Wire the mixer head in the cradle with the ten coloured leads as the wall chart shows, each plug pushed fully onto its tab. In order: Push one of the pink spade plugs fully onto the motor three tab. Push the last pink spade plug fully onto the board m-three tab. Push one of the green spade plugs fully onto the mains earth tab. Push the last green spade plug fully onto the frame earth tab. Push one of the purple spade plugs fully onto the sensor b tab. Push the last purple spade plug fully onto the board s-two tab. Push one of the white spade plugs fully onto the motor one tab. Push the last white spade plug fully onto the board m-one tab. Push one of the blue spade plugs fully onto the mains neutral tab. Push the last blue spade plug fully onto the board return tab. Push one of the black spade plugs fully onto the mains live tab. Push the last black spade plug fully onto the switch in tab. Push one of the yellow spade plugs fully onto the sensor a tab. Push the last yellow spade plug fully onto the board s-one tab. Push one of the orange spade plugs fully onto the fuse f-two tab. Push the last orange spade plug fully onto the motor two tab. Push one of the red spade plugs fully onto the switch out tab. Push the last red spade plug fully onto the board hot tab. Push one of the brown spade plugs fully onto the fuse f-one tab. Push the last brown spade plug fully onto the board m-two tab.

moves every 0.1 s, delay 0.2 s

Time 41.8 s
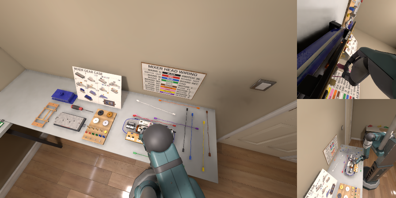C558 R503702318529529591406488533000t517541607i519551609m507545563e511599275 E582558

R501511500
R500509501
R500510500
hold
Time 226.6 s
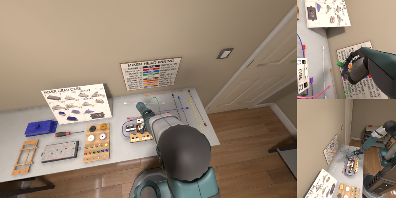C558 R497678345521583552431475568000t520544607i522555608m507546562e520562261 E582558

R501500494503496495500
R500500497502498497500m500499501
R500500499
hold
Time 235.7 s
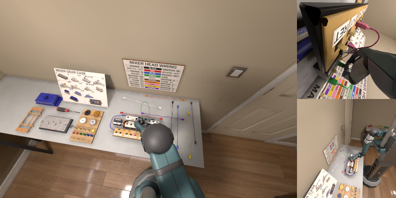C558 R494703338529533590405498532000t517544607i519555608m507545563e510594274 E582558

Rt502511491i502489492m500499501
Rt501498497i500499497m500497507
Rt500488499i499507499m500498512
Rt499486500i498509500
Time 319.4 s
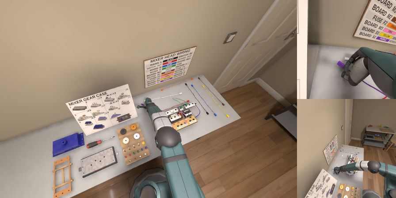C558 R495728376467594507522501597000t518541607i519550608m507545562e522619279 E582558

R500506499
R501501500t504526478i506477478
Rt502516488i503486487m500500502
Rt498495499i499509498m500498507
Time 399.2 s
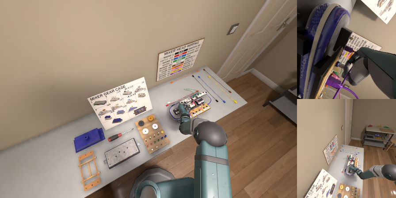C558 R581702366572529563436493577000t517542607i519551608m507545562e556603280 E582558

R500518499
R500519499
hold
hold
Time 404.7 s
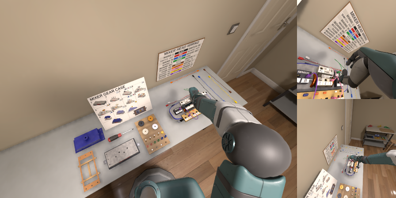C558 R576671361521596520502480598008t518530606i518564608m507543574e555562262 E582558

B515500509
B523500513
B531500518
B538501522
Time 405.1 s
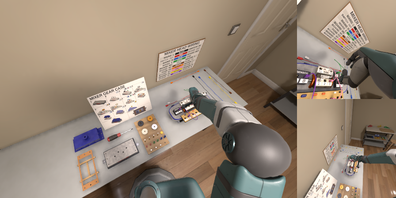C558 R576670361521596520502480598008t518530606i518564608m507543574e555562262 E582558

R500500500 B545501527
B551501528
B557502531
B561502535
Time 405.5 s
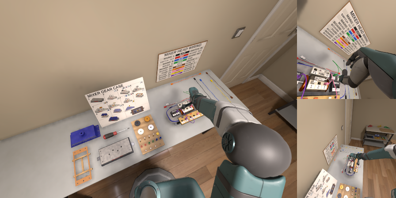C558 R576670361521596520501480598008t518530606i518564608m507543574e555562262 E582558

B565502536
R499500500 B569502537
B571503540
B572503541
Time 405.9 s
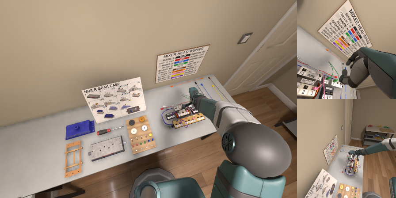C558 R576670361521596520501480598008t518530606i518564608m507543574e552562261 E582558

B572503540
B572503539
B571503539
B569502537
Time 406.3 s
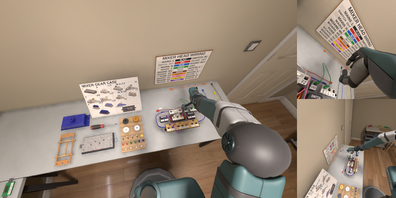C558 R576671361521596520501480598008t518530606i518564608m507543574e552562261 E582558

B565502535
B561502535
B557502533
B551502528
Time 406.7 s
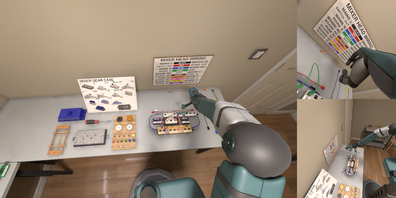C558 R576671361520596520501480598008t518530606i518564608m507543574e552562261 E582558

B545501524
B538501520
B531501517
R500499500 B523501513
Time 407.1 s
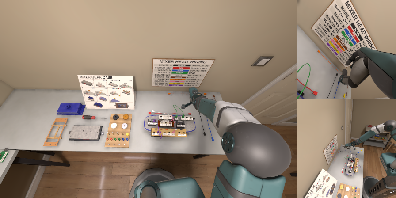C558 R576671361520596520501480598008t518530606i518564608m507543574e553562262 E582558

B516501508
B508501504
hold
hold
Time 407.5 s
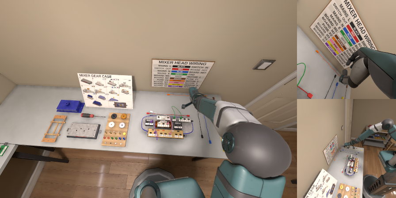C558 R576671361521596520502480598008t518530606i518564608m507543574e554562262 E582558

hold
hold
hold
R494502500496496498500t500503500i500498500 B500500500
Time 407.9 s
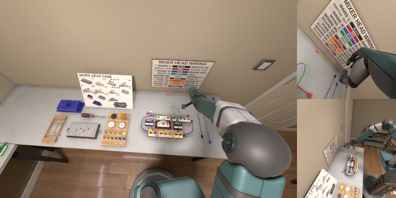C558 R576670361521596520502480598008t518530606i518564608m507543574e555562262 E582558

R486504500491492496500t500507498i501494497m500500499
R478506500486487494500t500504500i501496500m500500501
R473508500483483492500t501508496i502492496m500500499
R468510499481479491500t500500501i500500501m500500501
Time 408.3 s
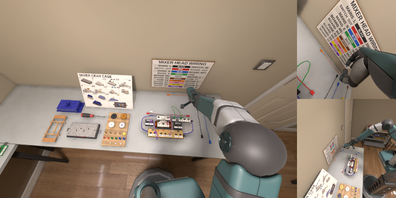C558 R573672361523596513493488599003t518534605i518560606m507543573e554563263 E582558

R466511499480477491500t501505497i501493497m500500499
R465510499479476492500t499497503i499503503m500500501
R465511499479476493500t499497502
R465511499480475493500
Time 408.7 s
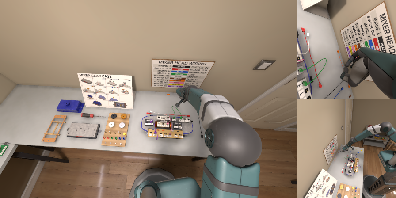C558 R560676360535594495463519591000t518538604i519555605m507543573e548567266 E582558

R465511498481474494500
R465512498481474495500
R465514498482475496500
R466516497483477497500
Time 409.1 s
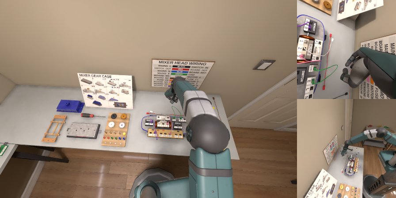C558 R544681359550585484434549557001t517535606i518559608m507543574e539582275 E582558

R468518497485479498500
R472519497489484499500
R477519497493489499500
R484516498497493500500
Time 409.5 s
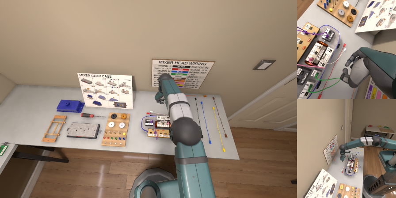C558 R532687358557580482424560525002t517535606i518559608m507543574e533597279 E582558

R490512499499496500500
R495506500
hold
hold
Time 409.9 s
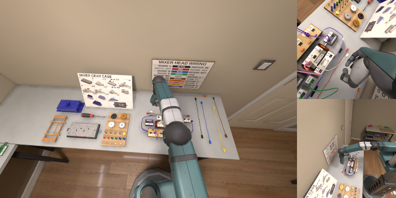C558 R526693357559579484422561515002t517535606i518559608m507543574e529609280 E582558

hold
Rt504501501i499503502m500500501
Rt524512502i498520509m499501515
Rt541529495i500552508m497530546
Rt542544482i503569494m495583543
Rt523552470i508557484m499601514
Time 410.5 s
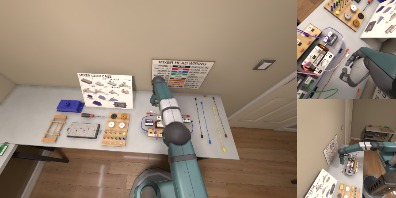C558 R525694357559579484422561515002t524537608i517565612m506543578e529610280 E582558

Rt499546469i509531484m501577486
Rt486530480i506512491m502534482
Rt489512492i503503498m501508494
Rt496498505i502494506m500476514
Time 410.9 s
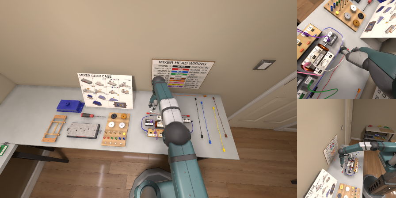C558 R525694357559579484422561516031t567591582i523636604m503639614e529610280 E582558

Rt495489513i502482514m501420513
Rt488482517i503478516m501397473
Rt480481514i502483511m501422445
Rt482485508i501491505m501468448
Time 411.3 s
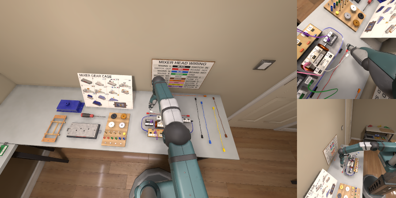C558 R525694357559579484422561516010t555600581i527632608m504617624e529610280 E582558

Rt489492503i500492504
hold
Rt500498500m500501495
R500500499502500500500t500498500
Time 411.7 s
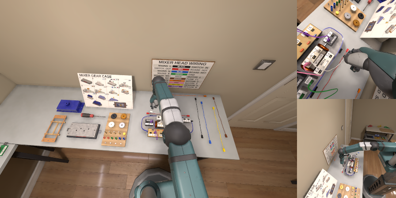C558 R525694357559579484422561516000t534581594i529614619m506539569e529610280 E582558

R498500498507500501500i500499500
R496503497512499502500
R494508496517499502500m500500499
R494519496517499502500
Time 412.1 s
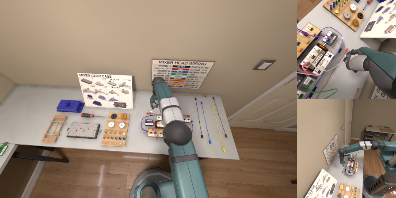C558 R525694357559580487422560518000t533578594i529610622m506540565e529603279 E582558

R496532496512499502500
R497539498506499501500
R498538500
R499532500
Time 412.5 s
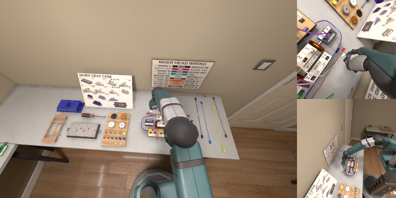C558 R523702357556582506420553529000t533578594i529610621m506540564e528592278 E582558

R500526499
R500520500
R500514500
R500508500
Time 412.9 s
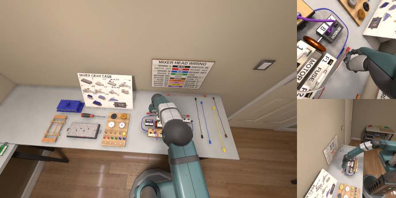C558 R523716357556582507420552530000t533578594i529610621m506540564e527602279 E582558

R500503499
hold
hold
hold
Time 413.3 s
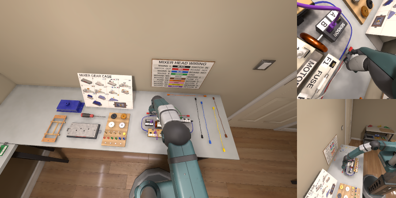C558 R523720357556582507420552530000t533578594i529610621m506540564e527605280 E582558

R501500504
R502500508500501500500
R504500513
R505499518500501500500
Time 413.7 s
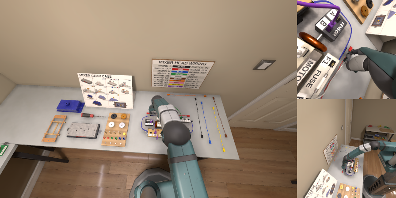C558 R523720358556582507420552530000t533578594i529610621m506540564e527606280 E582558

R506499521500502500500
R506497520
R504489511501501500500
R502481502501501500500
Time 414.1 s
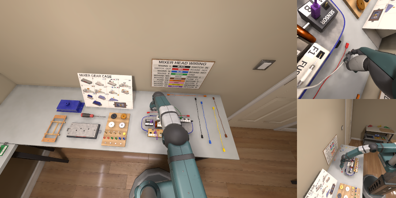C558 R525720365556583506421552532000t533578594i529610621m506540564e529615280 E582558

R501476499502504501500
R501475500503507502500
R501475502505509503500
R501476503505511504500
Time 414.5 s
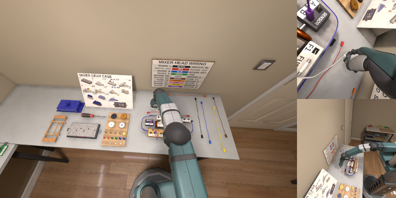C558 R526712367555583505421550536000t533578594i529610621m506540564e530612281 E582558

R501476503505511504500
R501476503505511504500
R501476503505510504500
R502477503505510504500
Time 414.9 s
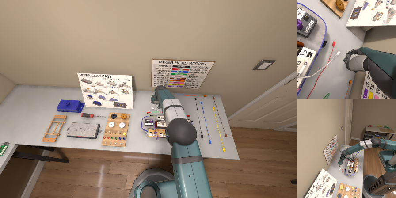C558 R526702368552586503426543551000t533578594i529610621m506540564e530600279 E582558

R502478502504509504500
R501481502504508504500
R501485502503507503500
R501488501502505503500
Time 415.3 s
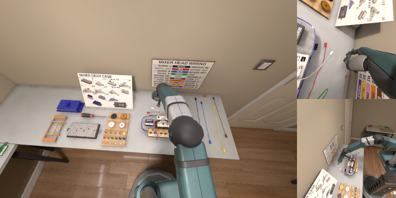C558 R527692369547588502432534564000t533578594i529610621m506540564e531590277 E582558

R501491501502504502500
R501493501502503501500
hold
hold
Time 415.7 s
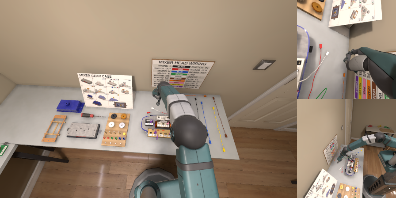C558 R527687370543590502436529571000t533578594i529610621m506540564e532585276 E582558

R500500500500500500500
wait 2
Rt500493508i498500501m500500501
Rt497472524i494499501m500501503
Rt491442531i490497502m500502507
